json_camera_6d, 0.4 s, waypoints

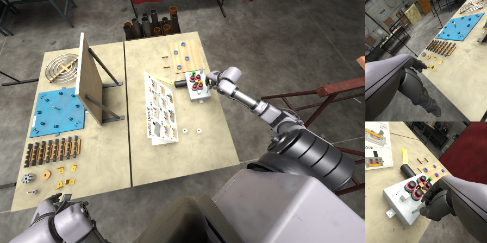R 179 -240 818, 0 32 95, -51 -81 28, 12, tips 14 34 124, 22 60 126, 5 61 125, -12 42 56, -28 39 51. L -441 314 480, 0 32 95, 99 16 -6, 96, tips 15 12 123, 26 -105 124, 5 -106 125, -16 -106 122, -40 -102 103. Base. Camera 842, 0 -32 -95
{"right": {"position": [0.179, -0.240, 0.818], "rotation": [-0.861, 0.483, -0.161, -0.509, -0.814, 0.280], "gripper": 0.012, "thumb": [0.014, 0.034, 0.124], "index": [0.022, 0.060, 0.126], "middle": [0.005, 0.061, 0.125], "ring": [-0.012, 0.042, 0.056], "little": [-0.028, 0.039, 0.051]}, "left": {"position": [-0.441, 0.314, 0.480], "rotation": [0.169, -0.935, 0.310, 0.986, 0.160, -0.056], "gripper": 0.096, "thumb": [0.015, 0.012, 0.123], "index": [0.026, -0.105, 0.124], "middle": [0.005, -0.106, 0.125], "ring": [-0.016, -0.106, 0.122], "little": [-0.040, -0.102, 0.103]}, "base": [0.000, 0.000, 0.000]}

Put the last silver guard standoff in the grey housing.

{"right": {"position": [0.179, -0.227, 0.854], "rotation": [-0.861, 0.483, -0.161, -0.509, -0.814, 0.280], "gripper": 0.000, "thumb": [0.017, 0.051, 0.119], "index": [0.021, 0.050, 0.123], "middle": [0.005, 0.053, 0.121], "ring": [-0.012, 0.042, 0.056], "little": [-0.027, 0.040, 0.051]}, "left": {"position": [-0.441, 0.314, 0.480], "rotation": [0.171, -0.935, 0.310, 0.985, 0.160, -0.058], "gripper": 0.096, "thumb": [0.015, 0.012, 0.123], "index": [0.026, -0.105, 0.124], "middle": [0.005, -0.106, 0.125], "ring": [-0.016, -0.106, 0.122], "little": [-0.040, -0.102, 0.103]}, "base": [0.000, 0.000, 0.000]}
